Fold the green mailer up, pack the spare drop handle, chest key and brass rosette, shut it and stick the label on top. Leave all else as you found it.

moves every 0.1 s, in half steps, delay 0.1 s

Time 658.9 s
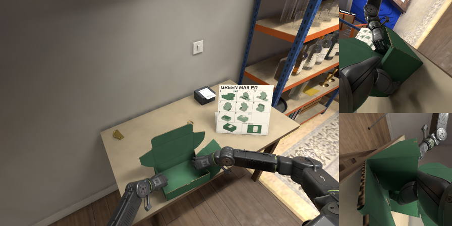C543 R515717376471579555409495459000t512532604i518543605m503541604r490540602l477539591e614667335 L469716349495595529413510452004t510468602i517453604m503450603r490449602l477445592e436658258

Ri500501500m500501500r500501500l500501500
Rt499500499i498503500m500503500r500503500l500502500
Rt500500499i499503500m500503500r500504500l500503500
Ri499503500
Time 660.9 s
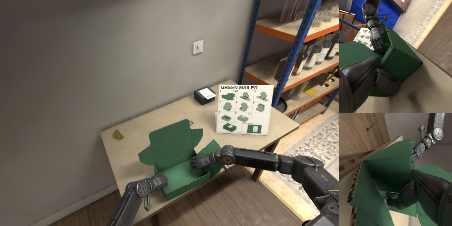C543 R516713377471580552409493460027t513519604i518558605m504559605r490559602l477561591e615666336 L469716349495595529413510452004t510468602i517453604m503450603r490449602l477445592e436658258

R518420515486506508500t500497500i500505500m500504500r500504500l500504500
R516418515484506509500i500503500
R516418515484506509500t500496500i500504500m500504500r500504500l500504500
R516418515484506509500m500503500
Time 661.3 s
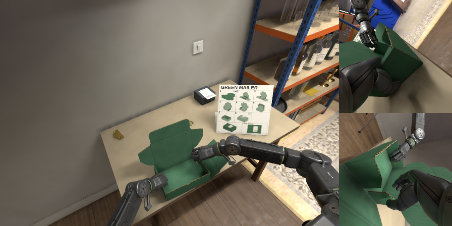C543 R519699379468583547408485464034t513516604i518563605m504563605r490563602l476565591e619660337 L469716349495595529413510452004t510468602i517453604m503450603r490449602l477445592e436658258

R515434512487504506500
hold
R503486503
R499496502
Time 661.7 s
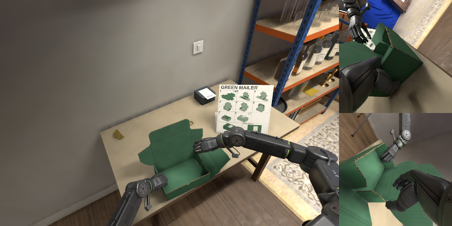C543 R521690380467585542408480468039t513513604i518565605m504565605r490565602l476567591e622656339 L469716349495595529413510452004t510468602i517453604m503450603r490449602l477445592e436658258

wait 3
R499500502
R499502504
hold
hold
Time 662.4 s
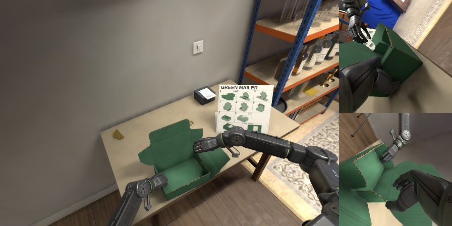C543 R521689380467585542408479468039t513513604i518565605m504565605r490565602l476567591e622656339 L469716349495595529413510452004t510468602i517453604m503450603r490449602l477445592e436658258

hold
L499522497t506477489i499512495r500503499l500501500
L495522496t506475488i499513495m500504499
Lt506475487i500513494
Li500514494l500501500
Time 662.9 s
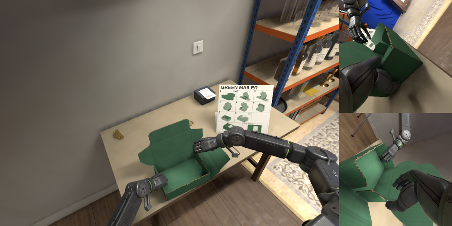C543 R521690381467585542408479468039t513513604i518565605m504565605r490565602l476567591e622656339 L469716349495595529413510452004t510468602i516452604m503450603r490448602l477445592e436658258

L496524499
L497526497
L497530497
L496532499
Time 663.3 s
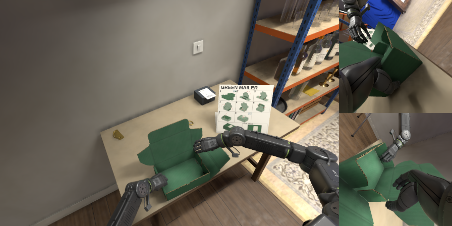C543 R521690380467585542408479468039t513513604i518565605m504565605r490565602l476567591e622656339 L469716349495595529413510452003t510467602i516452604m503450604r490448602l477446592e436658258

hold
hold
hold
L498518499
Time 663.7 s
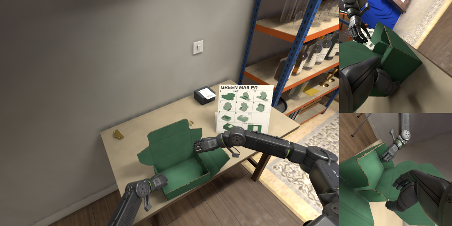C543 R521690380467584542408479468039t513513604i518565605m504565605r490565602l476567591e622656339 L469717349495595529413510452003t510467602i516452604m503449604r490448602l477446592e436658258

L499506502t506478490i501513495m501504499l500502500
L500494504
L500484504501500498500e499492504
L501484503506504490500t505479490i499512495m500503498r500503499
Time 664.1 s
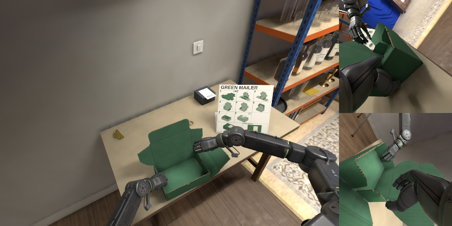C543 R521690381467585541408480468039t513513604i518565605m504565605r490565602l476567591e622656339 L469716350495596528413509452004t511467602i519452605m504449604r490448602l477446592e436658258

L501484498514506480500
L498492493516508474500
L496498494517508472500
L497504497512506481500t503480491l500502499
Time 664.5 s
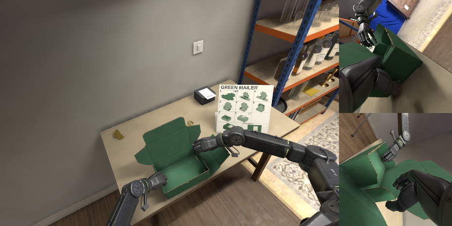C543 R521690381467585542408479468039t513513604i518565605m504565605r490565602l476567591e622656339 L469714350507594535413522457004t511467602i519452605m504449604r490448602l477446592e436659256

L501510498
L503514499
L503512497
L503510497m500503499l500501500
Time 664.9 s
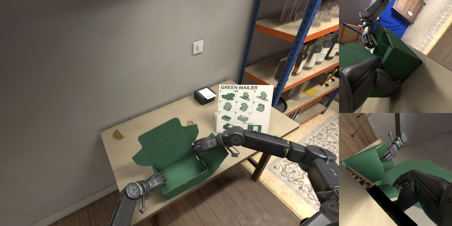C543 R521690381467585541408479468039t513513604i518565605m504565605r490565602l476567591e622656339 L469716350513592538414529459004t511467603i519452605m504449604r490448602l477447591e438663255

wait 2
Lt503483492i498511495m500502499l501500500
Lt502487495i498508497m500501500r500502499
Lt502490497i499506498m500500501
Lt501493498i500505498m500499500r500501500
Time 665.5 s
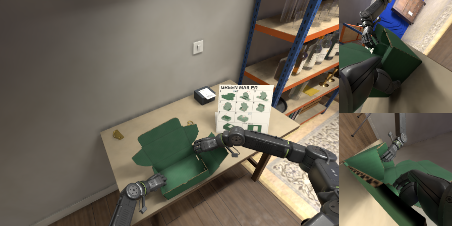C543 R521690381467585542408479468039t513513604i518565605m504565605r490565602l476567591e622656339 L469716350513592538414529459005t511468603i517451605m504449604r490448602l478446592e438664255

L503512499t501494499i500504499l500499500
L503518499t501495499l499500500
L503522499t501496499i500503499m500499500l499499500
L503526499t501496499
Lt503497499i500502499m500499501
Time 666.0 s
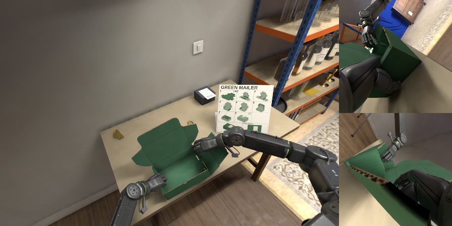C543 R521690381467585542408479468039t513513604i518565605m504566605r490565602l476567591e622656339 L469717350513592538414529459006t510468603i517451605m504448604r490448602l477446592e439664255

Lt503497499
L501524498
hold
Lt502497500i500502500
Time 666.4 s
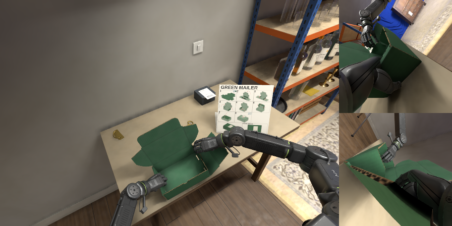C543 R521690381467585542408479468040t513513604i518565605m504566605r490565602l476567591e622656339 L469717350513592537414529459008t511469603i517451605m503447605r490448602l477445592e439664256

hold
hold
Li500503499m500501500
L501518498t502493498i500505499m500502500
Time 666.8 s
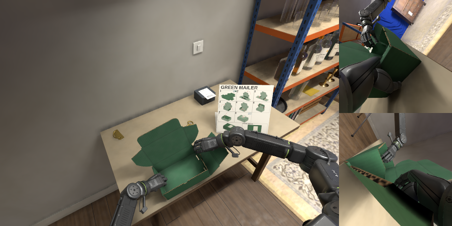C543 R521690381467585542408479468040t513513604i518565605m504566605r490565602l476567591e622656339 L469717350513592537414529459008t511469604i517451605m503447605r490448602l477445592e439664256

L501510498t502491497i500506498m500503499
L501502498t502490496i500506498
Rm499499501 L501496498501500503500i500507498
L501494496500498506500t502490497
L501494496498496510500
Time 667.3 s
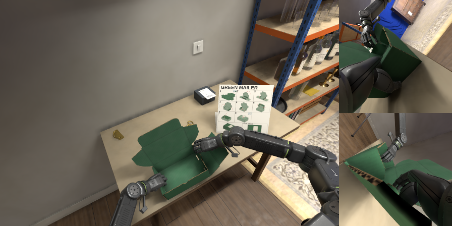C543 R521690381467585541408479468039t513513604i518565605m503566605r490565602l476567591e622656339 L469717350513592537413529459006t512469604i518451605m503449604r490448602l477445592e438664255

Rm500500499 L501494496496496511500r500502499
L503494499496496511500e494482510
L503492499494496510500
L503492499494496510500t502489496r500501500
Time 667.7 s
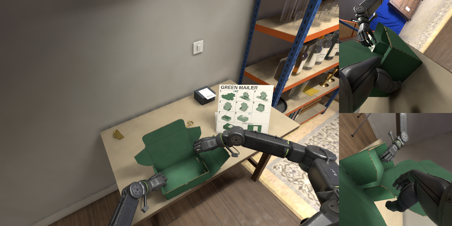C543 R521690381467585541408479468039t513513604i518565605m503565605r490565602l476567591e622656339 L469717350506594535413522456006t512469604i518452605m503449604r489448602l477445592e437661256

L501492498494496510500i499505498m500501500
L501494496494498510500
L501494498494498510500r500502499
L503494499493496512500
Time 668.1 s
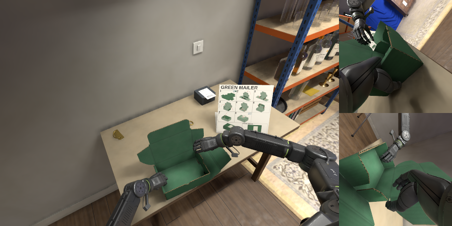C543 R521690381467585541408479468039t513513604i518565605m503565605r490565602l476567591e622656339 L469716350499595531413514453006t511469604i518452605m503449604r489448602l477445592e436658257

L503494499496496511500
hold
hold
Li500506498
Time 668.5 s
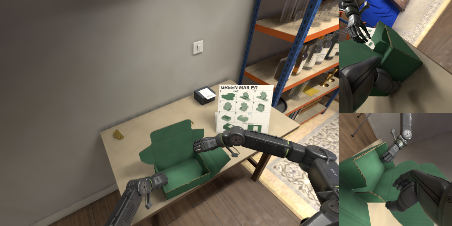C543 R521690381467585541408479468039t513513604i518565605m503565605r490565602l476567591e622656339 L469716350492596528413507451006t511469604i517452605m503449605r489448602l477445592e435655259

L499496497500500500500
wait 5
L503498497
hold
hold
hold
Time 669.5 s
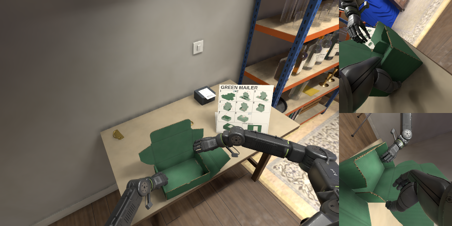C543 R521690381467585541408479468039t513513604i518565605m503565605r490565602l476567591e622656339 L469716350492596528413507451006t511469604i518452605m503449605r489448602l477445592e435655259

L501504498
L501510498t502491497i499505498
L501514498t502492497r501501500
L503514499t502493498
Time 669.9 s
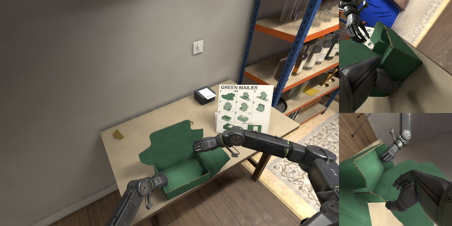C543 R521690381467585541408479468039t513513604i518565605m503565605r490565602l476567591e622656339 L469717350492596528413507451006t511469604i518452605m503449605r489448602l477445592e435656259

L503518499i500504499m500500501
L503522499t502494498i500503499r500501500
L501522496m500500499
Lm500500499
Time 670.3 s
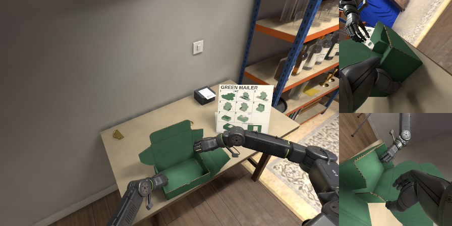C543 R521690380467585542408479468039t513513604i518565605m503565605r490565602l476567591e622656339 L469717350492596528413507451006t511470604i517453605m503449605r490448602l477445592e436657259

Lt502494499
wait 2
L501518498
L501512498t502495499
L501508498t501498500i500501500
L501504498t500501500i500499500r500499500
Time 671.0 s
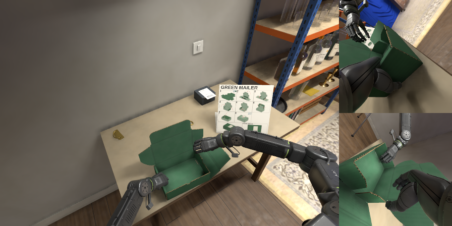C543 R521690381467585542408479468039t513513604i518565605m503565605r490565602l476567591e622656339 L469717350492596528413507451007t511471605i517453605m503449604r490449602l477445592e436657259

L501500498t500501500m500498500r500498500l500498500
L500496500t500499500i500501500m500501500r500499500l500501500
L500492500t500500499i500499500m500499500l500499500
L502488501500500500500t500503500i500497500m500497500r500497500l500497500
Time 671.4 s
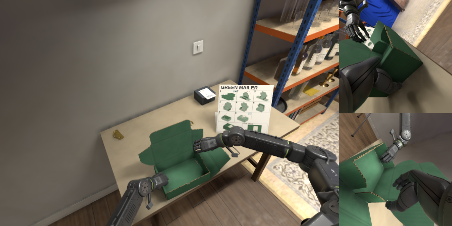C543 R521690381467585541408479468039t513513604i518565605m503565605r490565602l476567591e622656339 L469717351492596528413507451009t511472605i517452605m503449604r490447602l477445592e436656259

L501488498502502494500i500496499m500498500r500498500l500498500
L501490496507504488500t500503500i500497500l500499500
L500494496511506483500t501502500i500497500l500501500
L498494495512506481500i500498501m500499501
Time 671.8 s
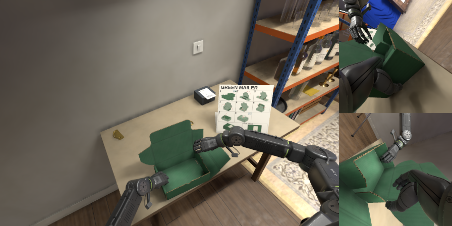C543 R521690381467585541408479468039t513513604i518565605m503565605r490565602l476567591e622656339 L470716351497595530413512453015t511475604i517448604m503447604r490445602l477443592e436657259

L497494497512506481500i500498501
L497494497511506483500t501498500i500501501m500501501r500502500l500503500
L499498497509504488500t501496499i500501500m500501500e508516497
L501502498505502493500t501493499i500502499r500505500l500505500
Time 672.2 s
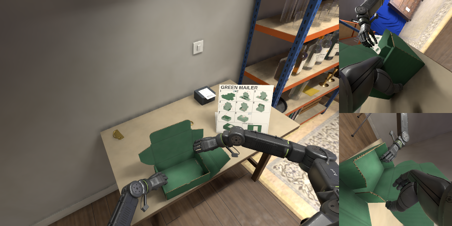C543 R521690381467585541408479468039t513513604i518565605m503565605r490565602l476567591e622656339 L469715351509593536413524457015t512475604i517447606m503447605r490446602l477445592e437661256

L501504498t501496500i500503500m500504500l500499500
L501504498t501497500i500503500m500501500r500506500l500501500
L501506498t501495499
L501508498t501493498i500504499m500501499r500502499l500501500
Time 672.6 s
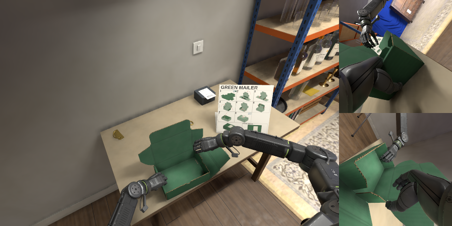C543 R521690381467585542408479468039t513513604i518565605m503565605r490565602l476567591e622656339 L469715351510592537413526458011t512473605i517450605m503449605r490450603l476445592e437662255

L503512499r500503499
L503514499
L504518500m500501500r500502499
L504524500
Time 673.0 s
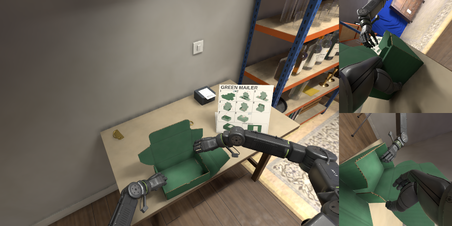C543 R521690381467585542408479468039t513513604i518565605m503565605r490565602l476567591e622656339 L469716351510592537413526458008t512472604i517453605m503450604r489450603l476445592e437662256

L504528500
L504532500r500501500
hold
hold
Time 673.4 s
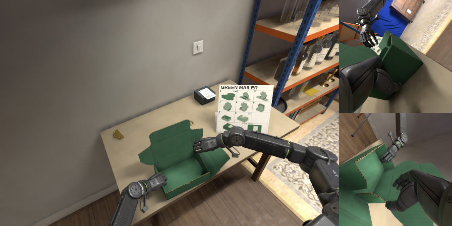C543 R521690380467585542408479468039t513513604i518565605m503565605r490565602l476567591e622656339 L469716351510592537413527458008t511473604i517453605m503451605r489451602l476445592e438662256

hold
hold
hold
L503532499
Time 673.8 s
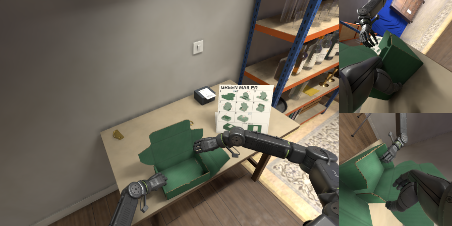C543 R521690380467585542408479468039t513513604i518565605m503565605r490565602l476567591e622656339 L470716351511593536413526458008t511473604i517453604m503451605r489451602l476445592e438662257

hold
L503524499
L504514500
L504506500
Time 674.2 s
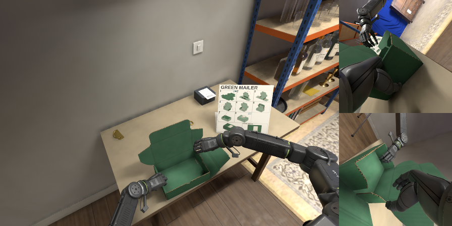C543 R521690380467585542408479468039t513513604i518565605m503565605r490565602l476567591e622656339 L470716351511593536413526458008t511473604i517453604m503451605r489451602l476445592e438662257

L504498500r500502499
L504498500
L504498500
hold
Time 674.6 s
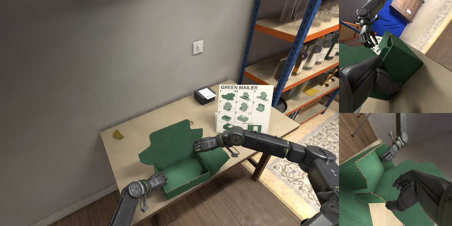C543 R521690381467585541408480468039t513513604i518565605m503565605r490565602l476567591e622656339 L470716351510593536413526458008t512473604i517453605m503451605r489451602l476445592e437662256

hold
hold
R527490491489510502500t500499500i500502500m501502500r500502500l500502500 L503506499t502490497i500502499m500501500
R551482485475520503500t500498500i500503500m501503500r500503500l500503500 L503512499t502486496i500504499m500502500
R569476482466528506500e562468479
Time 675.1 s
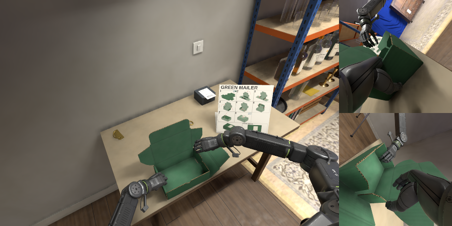C543 R523689380467586540407478471041t513513604i518566605m503566605r490566602l476568591e623655338 L470716351510592537413526458007t512472604i517454604m503451605r489451602l476445592e437662256

R574476481464530505500t500497500i500502500m500502500r500502500l501502500 Li500504499m500502499l501501500
R573478483464530505500 Lm500501499
R571478482464530505500t500498500i500502500m500502500r500502500l500502500
R571476482464530505500 Ll500501500
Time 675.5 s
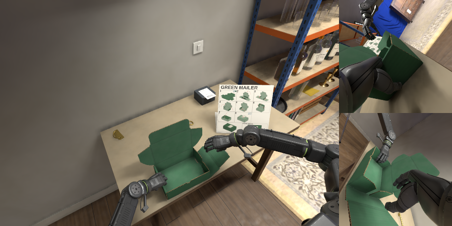C543 R536686376470592526405471494046t512510604i518568605m504568605r490569602l477571591e635649334 L470716351510593537413526458006t511472604i518454605m503452604r489451602l477445592e438662256

R570480484464528505500t500498500i500502500m500502500r500502500l500502500 Lt503487496
R571486493467522509500i500502500m500502500r500502500l500502500 Lr501502499
R572496502473514513500t500498500i500502500r500502500l500502500
R575512518483500521500t500497500i500503500m500503500r500503500l500502500
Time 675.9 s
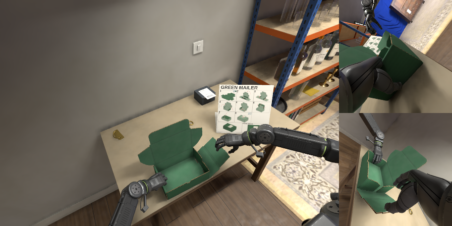C543 R548683374469594511407467516050t512508604i518570605m504571605r490571602l477573591e645641328 L470716351510593537413526458006t512472604i518454605m503452604r489451602l476446592e438662256

R575526533495488530500
R574536548500480539500t500496500i500503500m500504500r500504500
R570544553505478543500t500498500m500502500r500502500
R557562548506478541500t500497500i500503500m500503500r500503500l501501500e457614490
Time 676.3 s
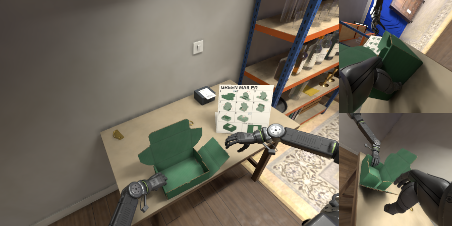C543 R561687379452588504413452511056t512505604i518574605m504574605r490575602l477575591e649641323 L470716351510593537413526458006t512472604i518454605m503452604r490451602l476446592e438662256

R543584540505482536500e432636493
R520610525502486533500r500501500l500502500
R500622511500490528500
R489590500 Lr500501500
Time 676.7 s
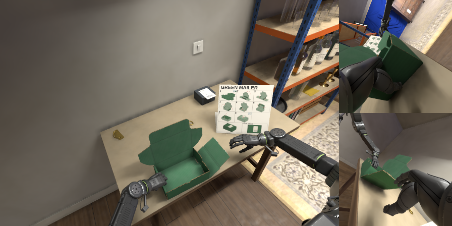C543 R568702386433574501426433501060t512503604i518576605m504576605r490576602l477576591e640661322 L470716351510593537413526458006t512472604i518454604m503452604r490451602l476446592e438662256

R488546498500498506500l500502499 Ll501501500
hold
Lr500502499
hold
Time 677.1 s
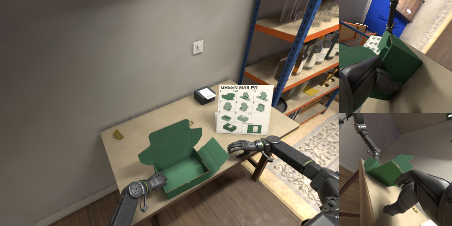C543 R566711386429571500429429500061t512503604i518576605m504576605r490576602l478575592e631670323 L470716351510593537413526458006t512472604i518454604m503452604r490451602l477446592e438662256

Rl499503499 Ll500501500
hold
R499496497
R500496496
hold
R499496497 Lm500500501
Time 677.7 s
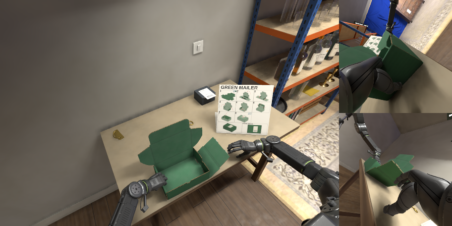C543 R566711386429571500429429500061t512503604i518576605m504576605r490576602l477576591e631670323 L470716351510593537413526458006t512472604i518454604m503452604r490451602l476446592e438662256

hold
Lt503487496
Lm500501499
R487488495
R466472487
R450456481t500499500i500501500r500501500l500502499 Lr500501500l500502500
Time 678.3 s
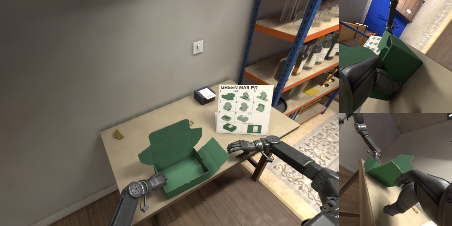C543 R565710386429571500429429500061t512503604i518576605m504576605r490576602l477576591e631670322 L470716351510593537413526458006t512472604i518454604m503452604r490451602l476446592e438662256

R441448475500498500500e506504490
R441446475t500497500i500503500m500503500r500503500l499504498
R440446473499496502500l499505498 Lr500502499l501502500
R440450473499496502500t500497500i500503500m500503500r500503500
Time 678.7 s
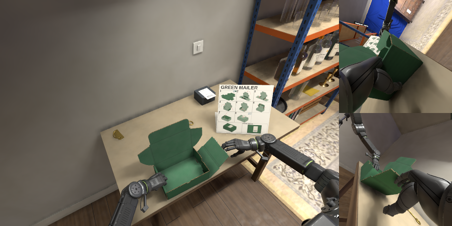C543 R555701382430571499429430499064t512501604i518578605m504577605r490578602l477576591e633669321 L470716351510593537413526458006t512472604i518454605m503452604r489451602l476447592e438662256

R437456469499494502500
R433464468 Lt504486496i500504498
R429470466500496500500
R427480466500496500500e480506512
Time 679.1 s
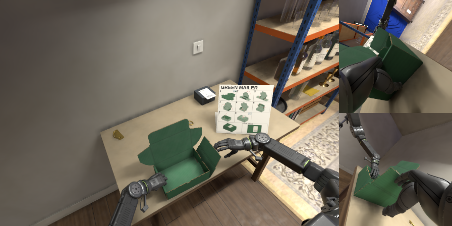C543 R542694376429571497429429497068t512499604i518580606m504579605r490580602l477578590e632669322 L470716351510593537413526458006t512472604i518454604m503452604r489451602l477447592e438662256

R427488468500494500500
R427500468500492500500
R426510469502490501500
R434522472500488500500i499500499
